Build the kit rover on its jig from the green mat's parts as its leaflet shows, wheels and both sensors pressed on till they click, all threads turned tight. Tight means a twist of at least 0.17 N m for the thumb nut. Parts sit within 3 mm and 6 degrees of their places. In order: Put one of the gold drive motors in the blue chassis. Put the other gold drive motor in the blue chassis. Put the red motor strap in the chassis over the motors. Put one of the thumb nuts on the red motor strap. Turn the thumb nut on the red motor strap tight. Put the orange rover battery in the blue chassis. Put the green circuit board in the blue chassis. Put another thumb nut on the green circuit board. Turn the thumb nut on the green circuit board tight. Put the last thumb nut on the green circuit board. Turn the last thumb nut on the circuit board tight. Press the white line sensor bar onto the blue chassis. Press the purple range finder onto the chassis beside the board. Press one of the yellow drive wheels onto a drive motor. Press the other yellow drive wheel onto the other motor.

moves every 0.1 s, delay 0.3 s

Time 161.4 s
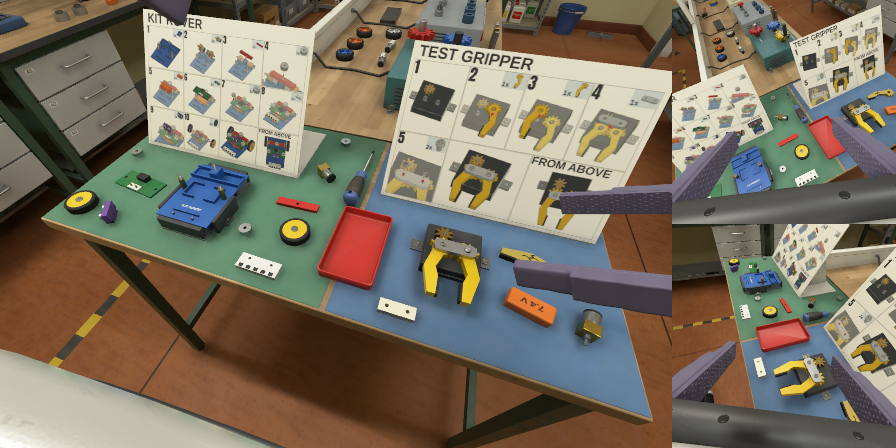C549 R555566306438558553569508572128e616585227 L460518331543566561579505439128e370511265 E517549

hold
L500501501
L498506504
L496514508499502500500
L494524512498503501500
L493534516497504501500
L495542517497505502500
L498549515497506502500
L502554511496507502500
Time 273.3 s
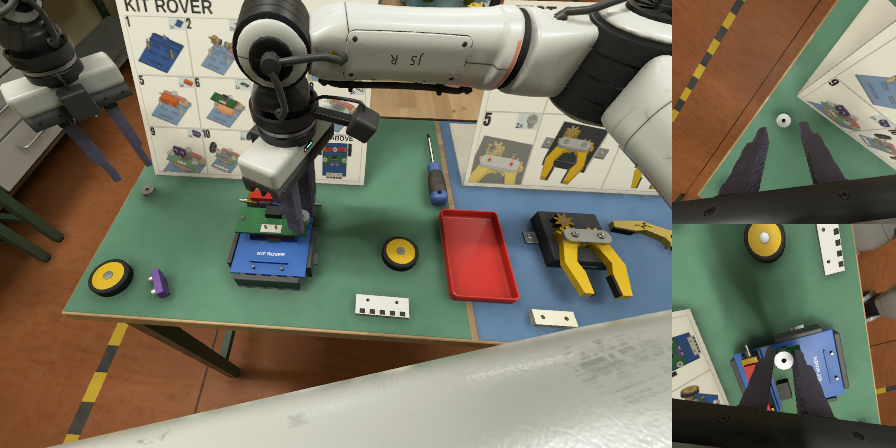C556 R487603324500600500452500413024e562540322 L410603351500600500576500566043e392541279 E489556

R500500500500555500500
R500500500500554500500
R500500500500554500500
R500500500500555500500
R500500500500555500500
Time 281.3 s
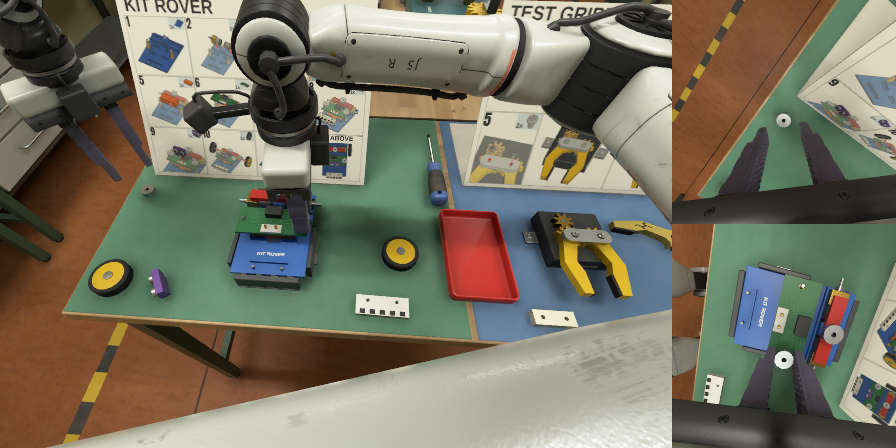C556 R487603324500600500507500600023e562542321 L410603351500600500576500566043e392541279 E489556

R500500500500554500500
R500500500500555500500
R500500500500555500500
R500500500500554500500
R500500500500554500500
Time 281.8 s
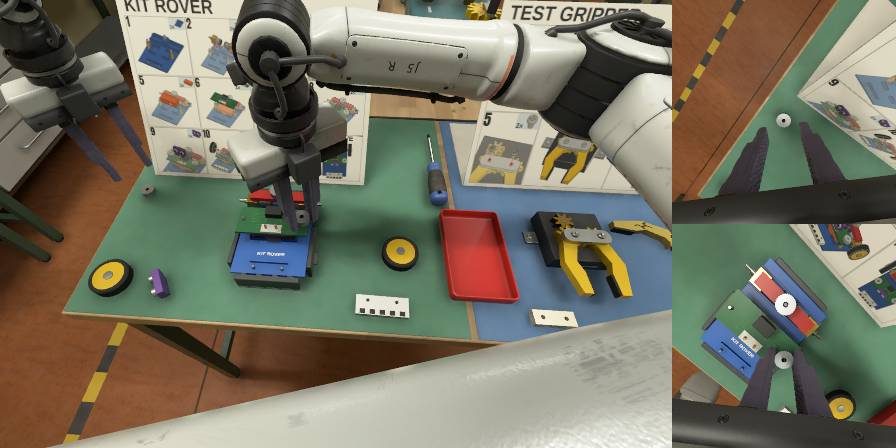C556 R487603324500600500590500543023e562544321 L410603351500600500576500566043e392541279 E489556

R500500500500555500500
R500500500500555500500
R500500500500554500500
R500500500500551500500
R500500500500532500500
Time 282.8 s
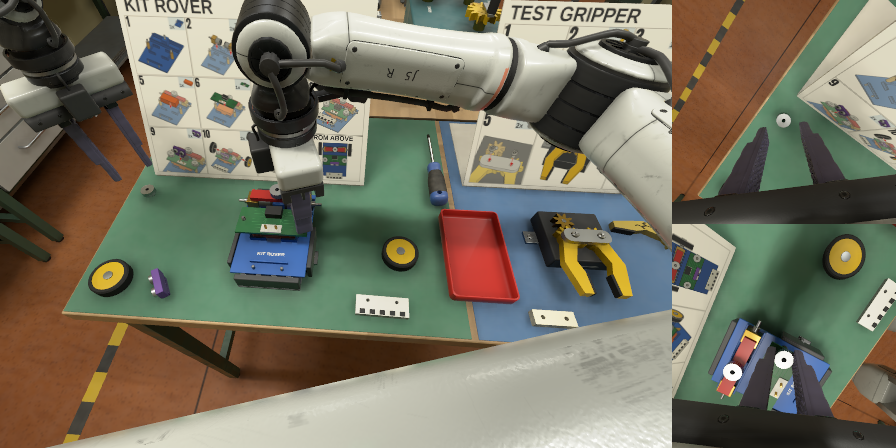C556 R487603324500600500527500404023e562547321 L410603351500600500576500566043e392541279 E489556

R500500500500493500500
R500500500500485500500
R500500500500469500500
R500500500500454500500
R500500500500447500500
R501500500500445500500
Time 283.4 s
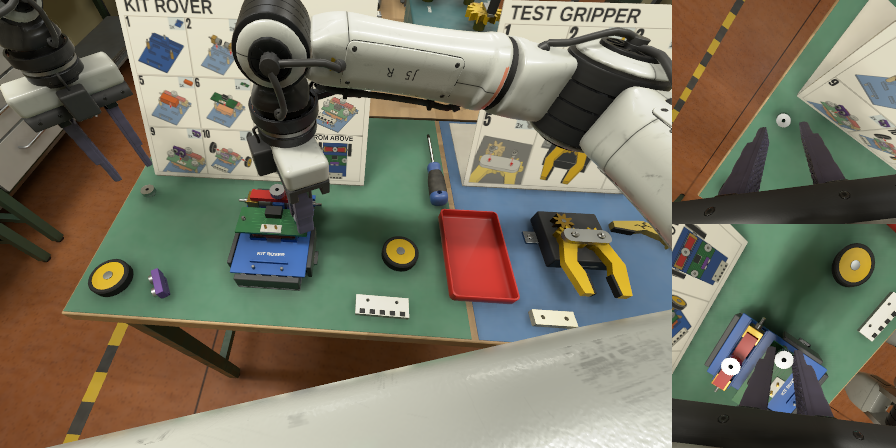C556 R487603324500600500544500410023e562547321 L410603351500600500576500566043e392541279 E489556

R500500500500445500500
R500500500500446500500
R500500500500446500500
R500500500500445500500
R500500500500445500500
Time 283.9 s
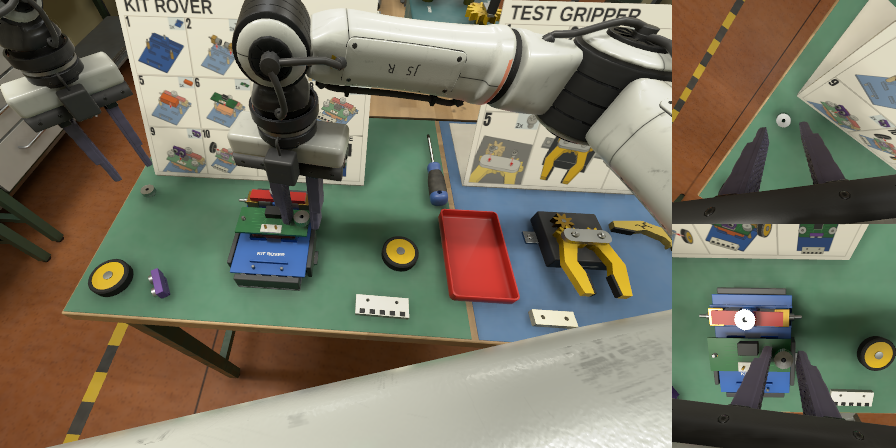C556 R487603324500600500600500490033e562545321 L410603351500600500576500566043e392541279 E489556

R500500500500446500500
R500500500500446500500
R500500500499445500500
R500500500499445500500
R500500500500446500500
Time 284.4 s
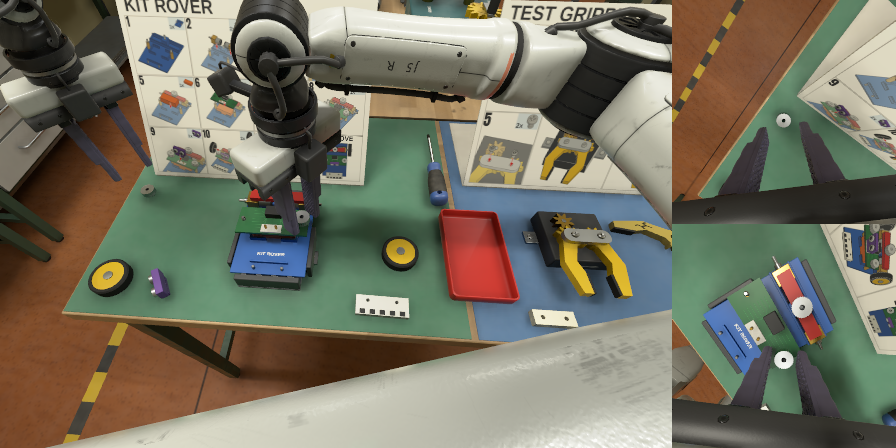C556 R487603324501600500559500581033e562543321 L410603351500600500576500566043e392541279 E489556

R500500500500446500500
R500499500500445500500
R500499500500445500500
R500500500500446500500
R500500500500446500500
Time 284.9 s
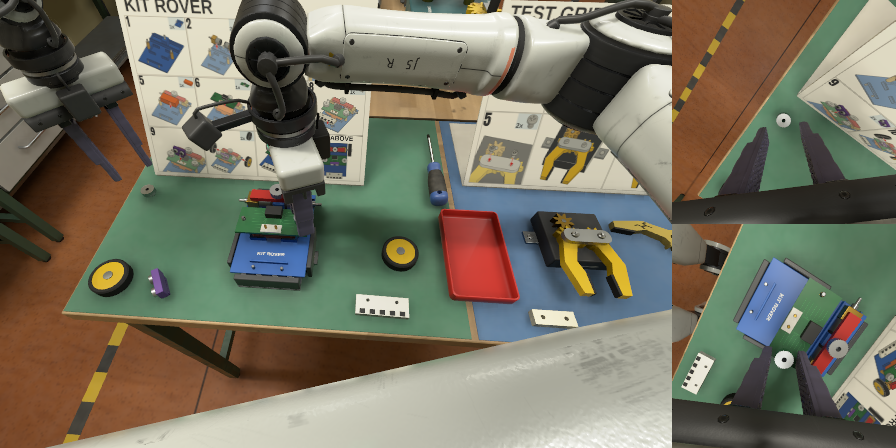C556 R487603324501600500459500591033e562542321 L410603351500600500576500566043e392541279 E489556

R500500500500446500500
R500500500500445500500
R500500500500445500500
R500500500500446500500
R500500500500446500500
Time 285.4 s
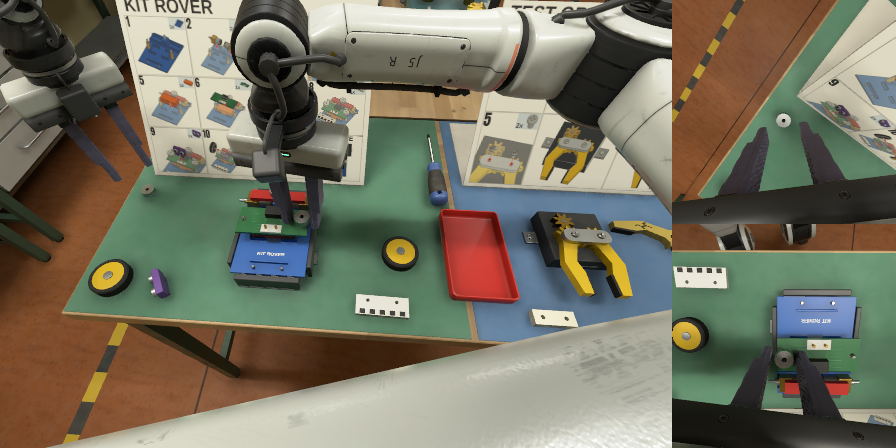C556 R487603324500600501401500511033e562540322 L410603351500600500576500566043e392541279 E489556

R500500500500445500500
R500500500500449500467
R500500501500470500500
hold
R500500500500505500500
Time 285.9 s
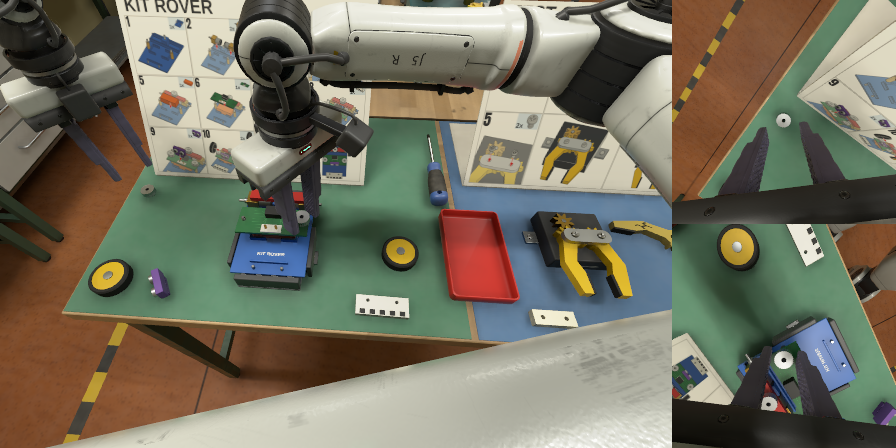C556 R487603324499600500441500419033e563540322 L410603351500600500576500566043e392541279 E489556

R500500500500515500500
R500500500500532499500
R500500500500547499500
R500500500500553500500
R500500500500554500500
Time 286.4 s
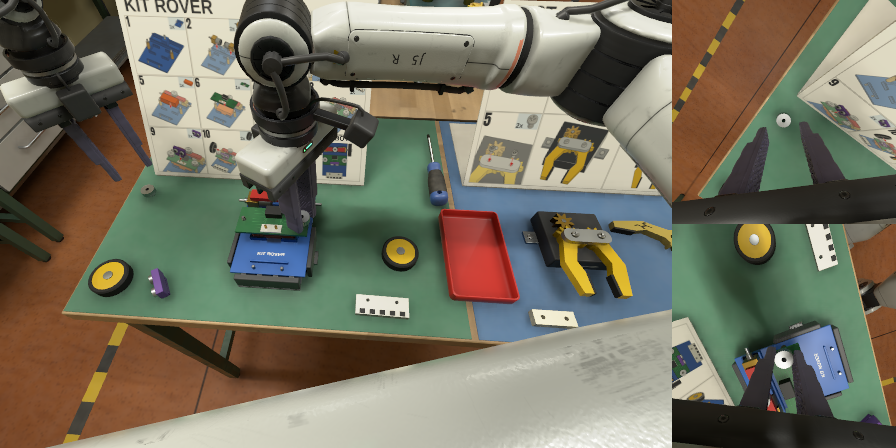C556 R487603324499600500440500420023e563539322 L410603351500600500576500566043e392541279 E489556

R500500500500555500500
R500500500500555500500
R500500500500554500500
R500500500500554500500
R500500500500555500500
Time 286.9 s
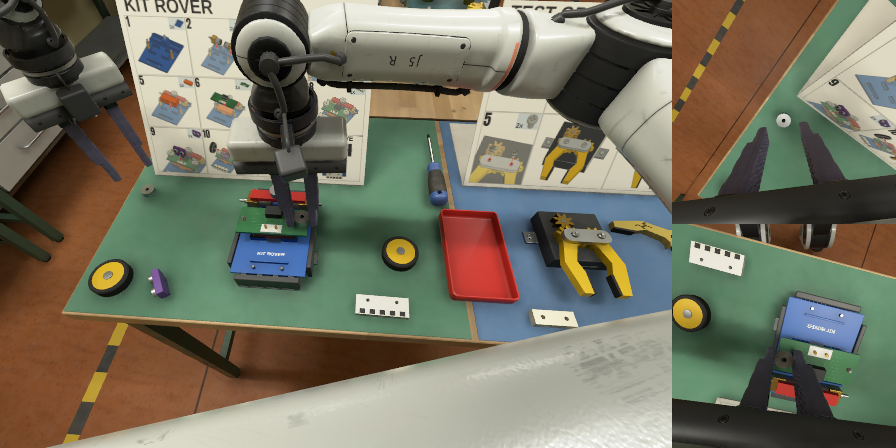C556 R487603324500600500400500509023e562540322 L410603351500600500576500566043e392541279 E489556

R500500500500555500500
R500500500500555500500
R500500500500554500500
R500500500500554500500
R500500500500555500500
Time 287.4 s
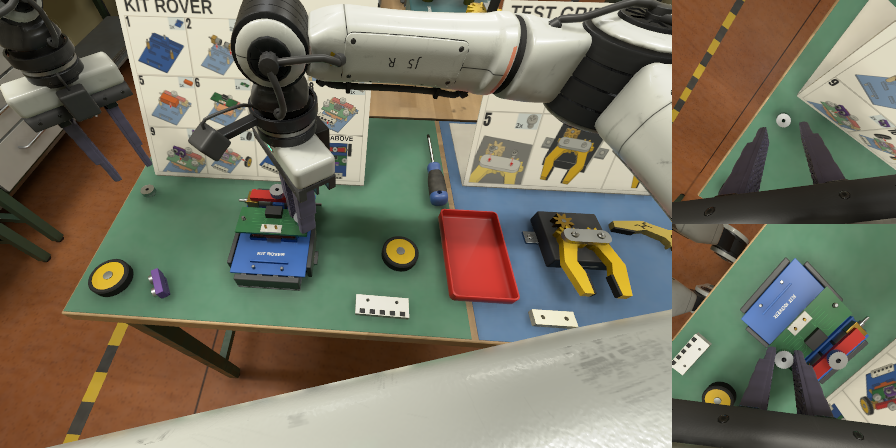C556 R487603324500600500457500590023e562541321 L410603351500600500576500566043e392541279 E489556

R500500500500555500500
R500500500500554500500
R500500500500554500500
R500500500500555500500
R500500500500555500500
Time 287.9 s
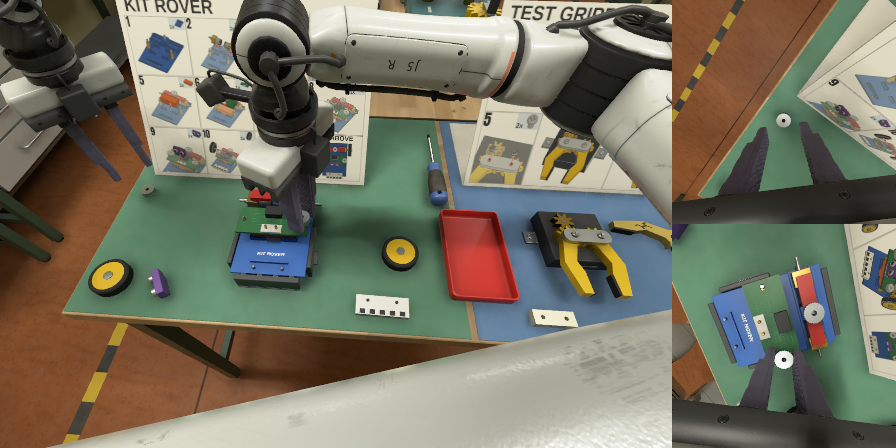C556 R487603324500600500557500582023e562543321 L410603351500600500576500566043e392541279 E489556

R500500500500554500500
R500500500500554500500
R500500500500555500500
R500500500500555500500
R500500500500555500500
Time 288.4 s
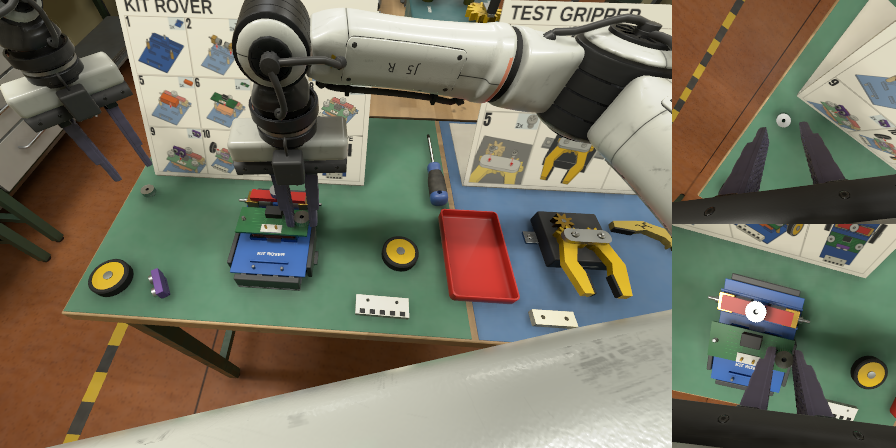C556 R487603324500600500600500493023e562544321 L410603351500600500576500566043e392541279 E489556

R500500500500554500500
R500500500500550500500
R500500500500532500500
hold
hold
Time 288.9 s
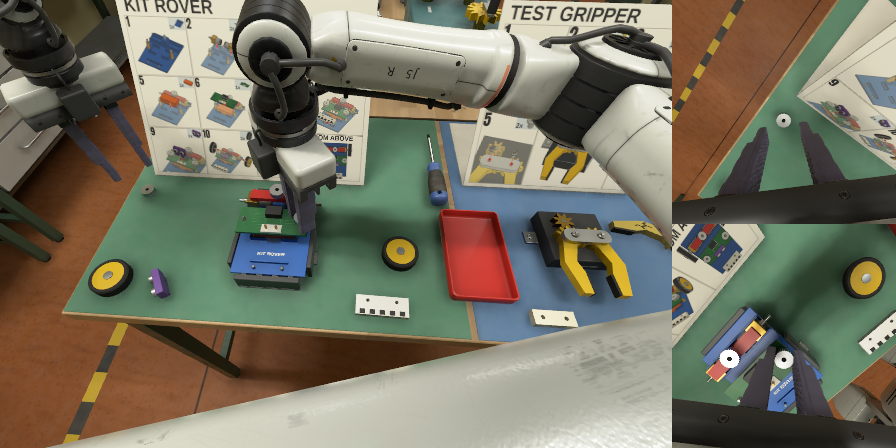C556 R487603324500600500544500410023e562546321 L410603351500600500576500566043e392541279 E489556

hold
R500500500500499500510
R500500500500498500500
R500500500500493500500
R500500500500485500500
R500500500500469500500
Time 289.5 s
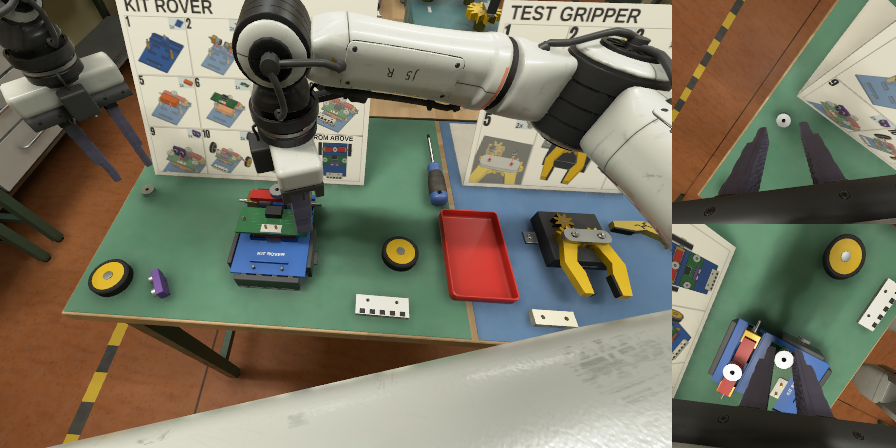C556 R487603324500600500528500404023e562547321 L410603351500600500576500566043e392541279 E489556

R500500500500454500500
R501500500500447500500
R501500500500445500500
R500499500500445500500
R499499500500446500500
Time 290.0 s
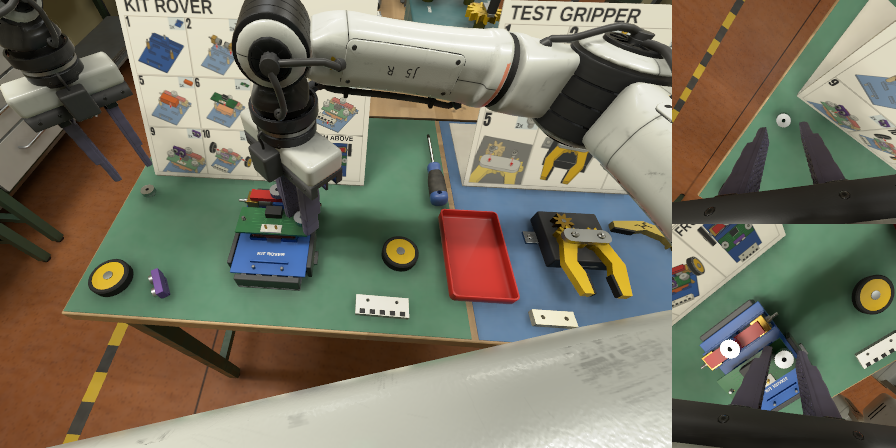C556 R487603324500600500567500426033e562546321 L410603351500600500576500566043e392541279 E489556

R499500500500446501500
R500501500500445501500
R501500500500445500500
R500499500500446500500
R500500500500446500500
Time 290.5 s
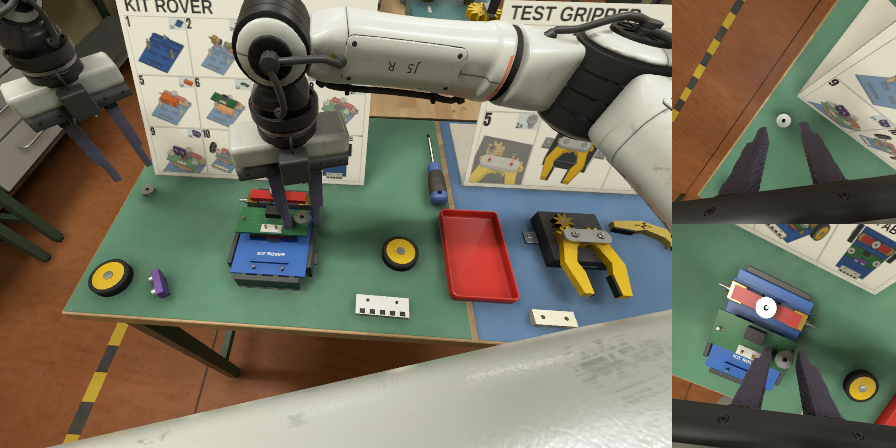C556 R487603324500600500595500531033e562544321 L411603351500600500576500566043e392541279 E489556

R500500500500445500500
R500500500500445500500
R500500500500446500500
R500500500500446500500
R500500500500445500500
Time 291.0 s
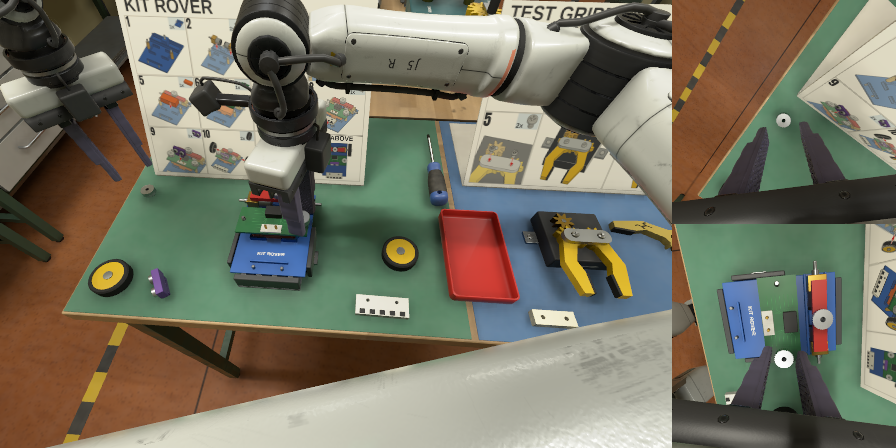C556 R487603324500600500520500598033e562542321 L410603351500600500576500566043e392541279 E489556

R500500500500445500500
R500500500500446500500
R500500500500446500500
R500500500500446500500
R500500500500445500500
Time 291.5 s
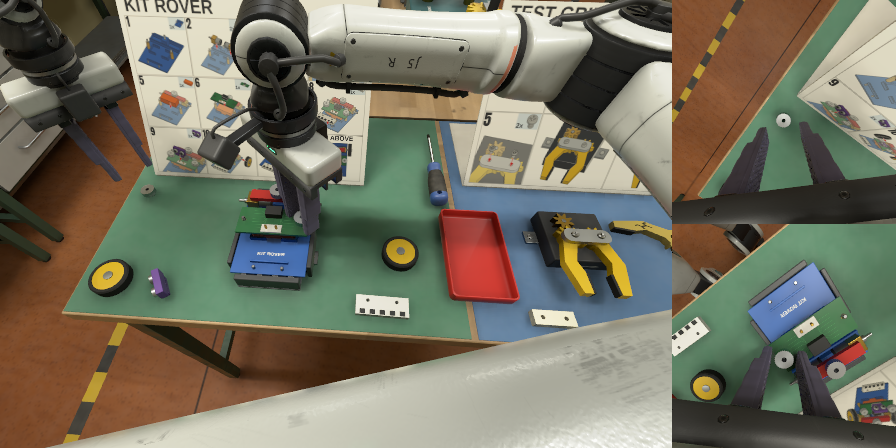C556 R487603324500600500425500567033e562541321 L410603351500600500576500566043e392541279 E489556

R500500500500445500500
R500500500500446500500
R500500500500450500467
R500499500500469500500
R500499500500491500500
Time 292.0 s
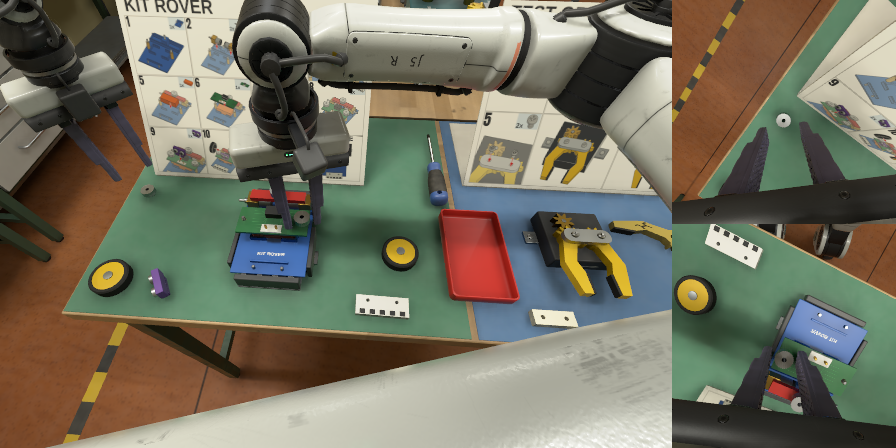C556 R487603324500600500405500469033e562540322 L410603351500600500576500566043e392541279 E489556

R500500501500506500500
R500500500500515500500
R500500500500531500500
R500500500500546500500
R500500500500552499500
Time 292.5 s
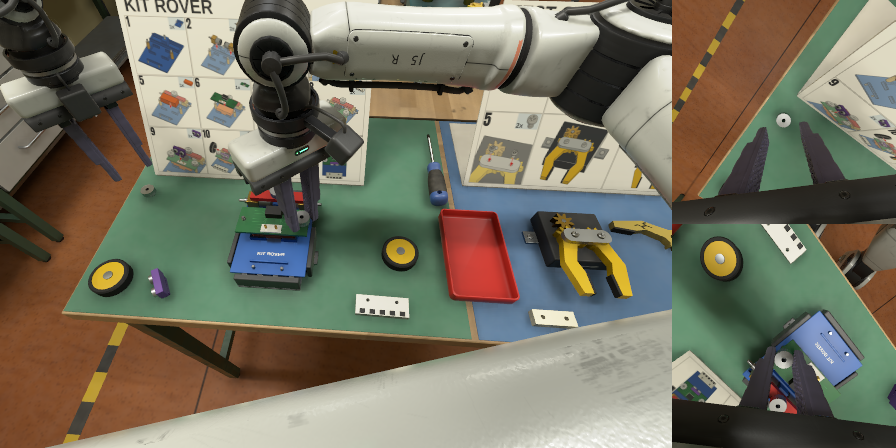C556 R487603324500600500418500442024e563540322 L410603351500600500576500566043e392541279 E489556

R500500500500553499500
R500500500500553500500
R500500500500553500500
R500500500500554500500
R501500500500554500500
